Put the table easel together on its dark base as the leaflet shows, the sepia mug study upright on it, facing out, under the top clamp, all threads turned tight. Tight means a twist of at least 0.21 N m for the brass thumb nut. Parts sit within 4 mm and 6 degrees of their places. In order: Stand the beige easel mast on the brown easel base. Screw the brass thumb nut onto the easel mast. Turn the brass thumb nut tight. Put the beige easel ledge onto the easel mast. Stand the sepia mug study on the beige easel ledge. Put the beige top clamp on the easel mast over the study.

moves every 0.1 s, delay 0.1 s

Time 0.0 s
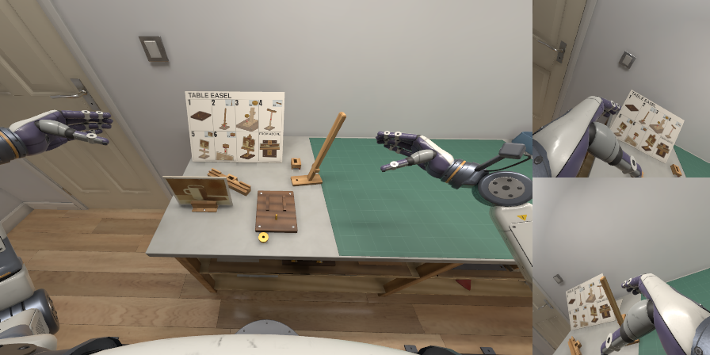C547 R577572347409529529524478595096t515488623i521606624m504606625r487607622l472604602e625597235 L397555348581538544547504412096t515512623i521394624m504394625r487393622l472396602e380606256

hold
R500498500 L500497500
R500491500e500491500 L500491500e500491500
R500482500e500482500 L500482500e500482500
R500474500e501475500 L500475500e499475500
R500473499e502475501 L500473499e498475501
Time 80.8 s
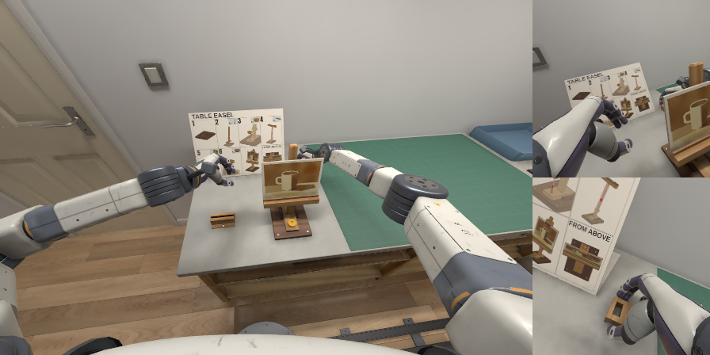C547 R536648407467594496488500599051t515512625i524578625m506579625r490540566l479539560e579579310 L469599348548584526508525404027t515474624i524432625m506432625r490460567l479461560e371575278

Rt500504500i500495500m500495500
Rt500504500i500495500m501495500
Rt500504500i500495500m501495500
Rt500503500i500498500m500499500
Rt501510499i499496499m499497499r500500498l500500498
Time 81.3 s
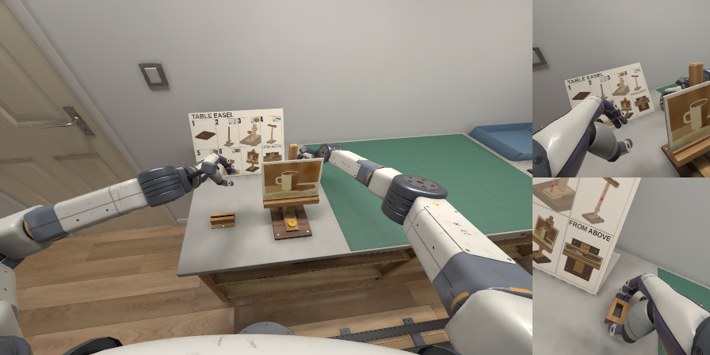C547 R536648407467594496488500599041t515516625i524572626m507572626r490540566l479539560e579579310 L469598348548584526508525404027t515474624i524432625m506432625r490460567l479461560e371575278

Rt501517497i499494498m499494498r500500497l501500497
Rt501519496i499492498m500492497
Rt501519496i499490498m500491497r500500497l501501497
Rr500500497
Rl500500498
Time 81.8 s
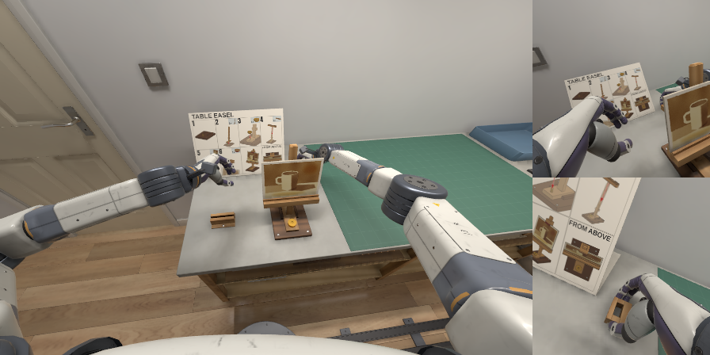C547 R536648407467594496488500599039t515518624i524572625m506572625r491540563l479540556e579579310 L469599348548584526508525404027t515474624i524432625m506432625r490460567l479461560e371575278

Rr500500497l500500498
hold
R500494500500502500500r499500497l500501498
R500483499500504499500
R499471498500509498500e520471501
R498464494500514498500r500501499l500501498e522461502 Le499496501
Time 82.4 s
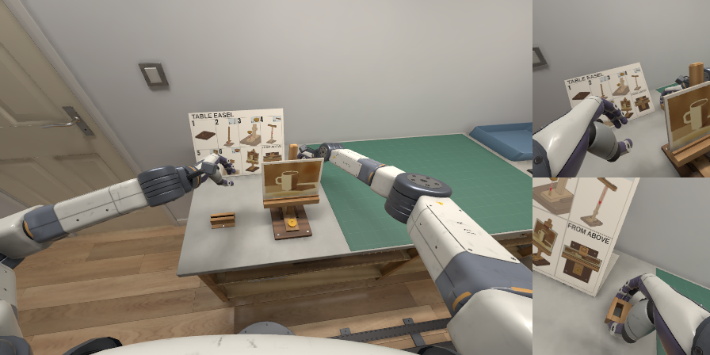C547 R536645407467594497490500600039t515518624i524572625m506572625r490540558l479541553e581576310 L469599347548584526508525404027t515474624i524432625m506432625r490460567l479461560e371575278

R496459491500517498500
R495457489500518498500
R494457487499519498500r500501499
R493457486499520498500
R492457485499521498500
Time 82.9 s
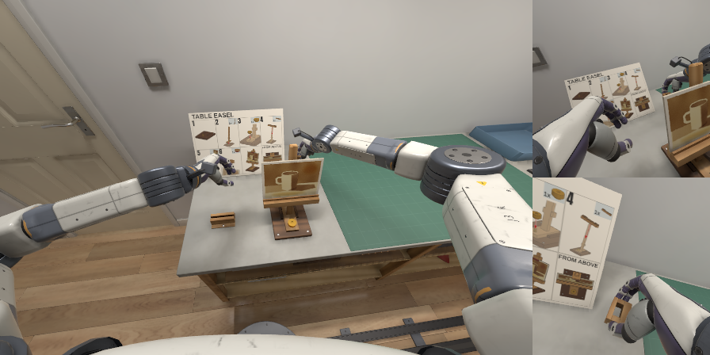C547 R534625403471596506518499598039t515518624i524572625m506572625r490541557l478542551e591558311 L469598348548584526508525404027t515474624i524432625m506432625r490460567l479461560e371574278

R492457484499520497500r500502499
R491457483498520497500
R490458482498520498500
R490459482498520498500
R490460481498519498500
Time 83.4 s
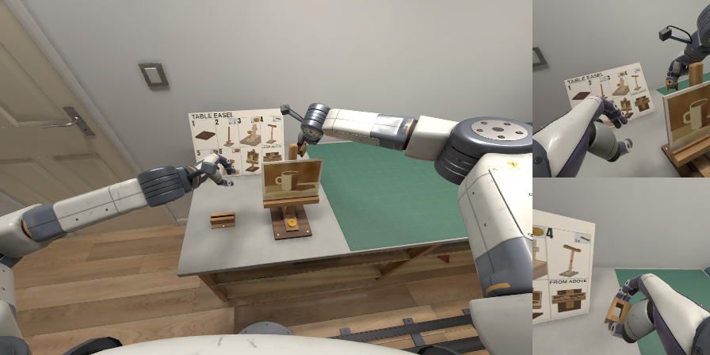C547 R531603395479597514551498586039t515518624i524572625m506572625r490543556l478542551e589544311 L469599348548584526508525404027t515474624i524432625m506432625r490460567l479461560e371574278

R489459480497519498500
R489459479497520498500
R488460479496520499500
R488462478496520499500
R488463477496519499500
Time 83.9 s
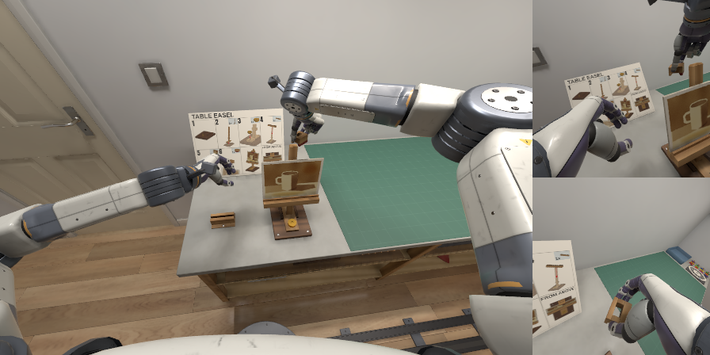C547 R526583386488598518577498564039t515518624i524572625m506572625r490543556l478542551e581532313 L469599348548584526508525404027t515474624i524432625m506432625r490460567l479461560e371574278

R488462476496519499500e474470498
R488463474496520499500e472463494
R487465471496520499500e471460491
R486476469496519499500e474467490
R488493469496518500500e477474491
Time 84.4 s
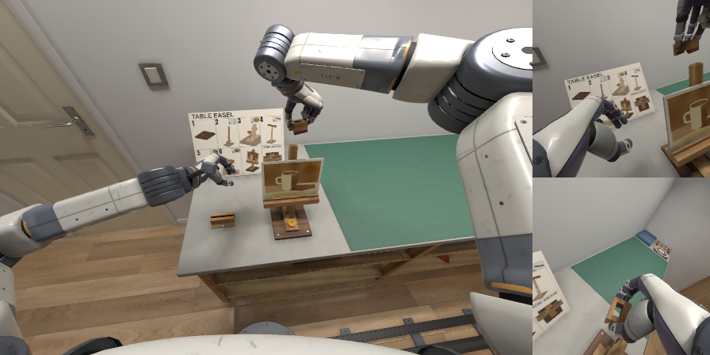C547 R521564373495599516594499534039t515518624i524572625m506572625r490543556l478542551e569517311 L469598348548584526508525404027t515474624i524432625m506432625r490460567l479461560e371574278

R492509474497516500500e482482493
R496517484497511501500e487489496
R498516493498506501500e492494498
R499509498
R499503499
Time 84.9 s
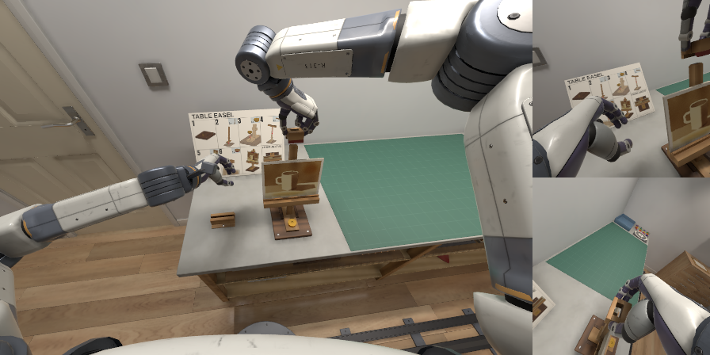C547 R518567363499599514599500512039t515518624i524572625m506572625r490543556l478542551e561508308 L469598348548584526508525404027t515474624i524432625m506432625r490460567l479461560e371574278

hold
hold
hold
R501504500
R501507499499501499500
R501509499
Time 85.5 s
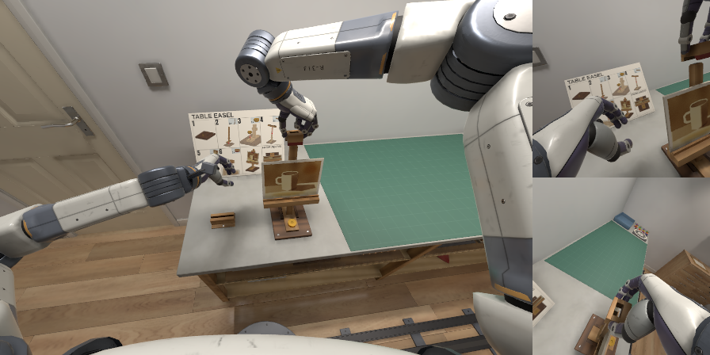C547 R518568362498599513599500511039t515518624i524572625m506572625r490543556l478542551e561508308 L469599348548584526508525404027t515474624i524432625m506432625r490460567l479461560e371574278

R500509498
R500509498
R501511497
R501514497
R501517497
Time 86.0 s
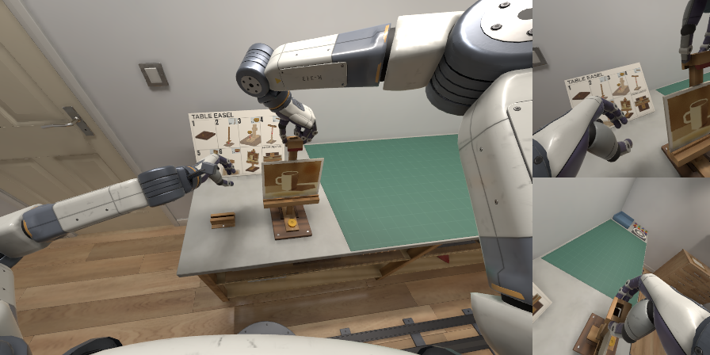C547 R519573361499599512599499511039t515518624i524572625m506572625r490543556l478542551e561510309 L469599348548584526508525404027t515474624i524432625m506432625r490460567l479461560e371574278

R500518496
R500517496
R500514497
R500512498
R500510498
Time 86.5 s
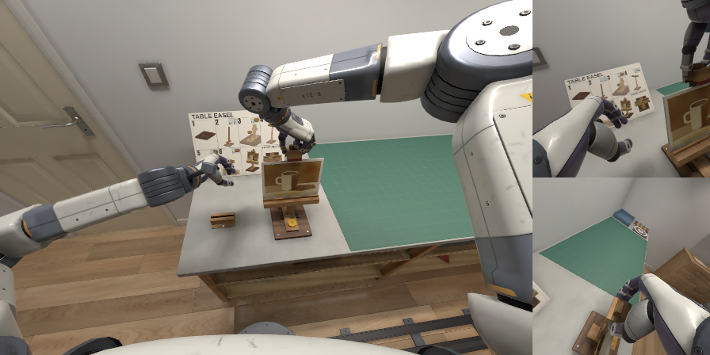C547 R519581360499599512599499511039t515518624i524572625m506572625r490543556l478542551e562514310 L469599348548584526508525404027t515474624i524432625m506432625r490460567l479461560e371574278

R500509498
hold
R501502499
hold
hold
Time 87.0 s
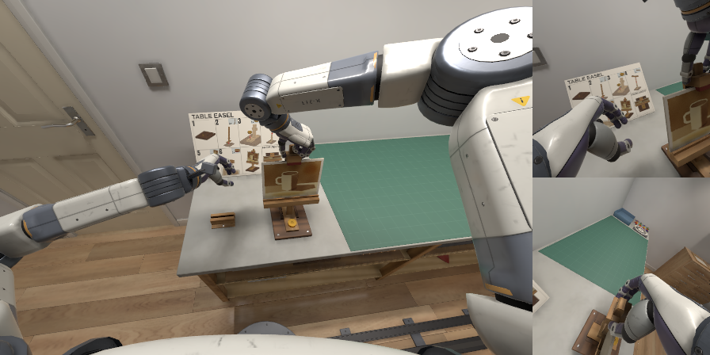C547 R519584359499599513599499511038t515518624i524571625m506572625r490543556l478542551e562515311 L469599348548584526508525404027t515474624i524432625m506432625r490460567l479461560e371574278

R500501500t501514498i500493499m500493499
R500500500t500505500i500498500m500498500 L500500500
Rt500499500i500501500m500501500
R500498500t500497500i499503500m500503500
R500490500t500495500i500505500m500505500
